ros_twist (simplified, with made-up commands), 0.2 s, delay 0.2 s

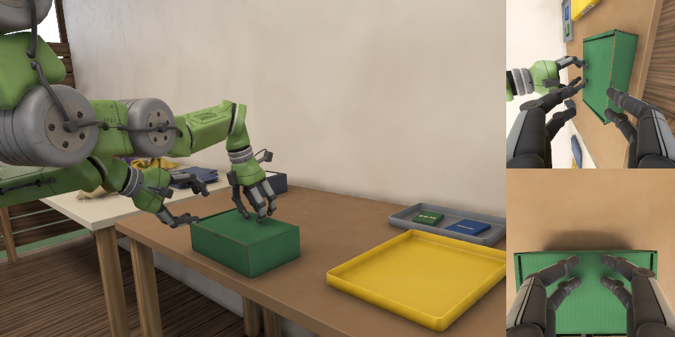R 630 -6 99, 25 -1 -97, -3 -100 0, 30, tips 18 -23 146, 18 23 147, -18 23 147, -18 -23 146. L 454 8 161, 87 -2 -50, -50 1 -87, 45, tips 18 30 147, 18 -30 147, -18 -30 147, -18 30 146. Base. Camera -10 -731 406, 65 74 -20, 74 -67 -7

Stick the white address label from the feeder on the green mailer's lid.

right_twist: {linear: {x: -0.073, y: -0.214, z: 0.073}, angular: {x: 0.00, y: 0.07, z: 0.01}}
right_gripper: {position: 0.029}
right_thumb: {thumb_x: 0.000, thumb_y: 0.000, thumb_z: 0.000}
right_index: {index_x: 0.000, index_y: 0.000, index_z: 0.000}
right_middle: {middle_x: 0.000, middle_y: -0.002, middle_z: -0.005}
right_ring: {ring_x: 0.000, ring_y: 0.000, ring_z: 0.000}
left_twist: {linear: {x: -0.003, y: 0.001, z: 0.002}, angular: {x: 0.00, y: 0.00, z: 0.00}}
left_gripper: {position: 0.045}
left_thumb: {thumb_x: 0.000, thumb_y: 0.000, thumb_z: 0.000}
left_index: {index_x: 0.000, index_y: 0.000, index_z: 0.000}
left_middle: {middle_x: 0.000, middle_y: 0.000, middle_z: 0.000}
left_ring: {ring_x: 0.000, ring_y: 0.000, ring_z: 0.000}
cmd_vel: {linear: {x: 0.000, y: 0.000}, angular: {z: 0.00}}
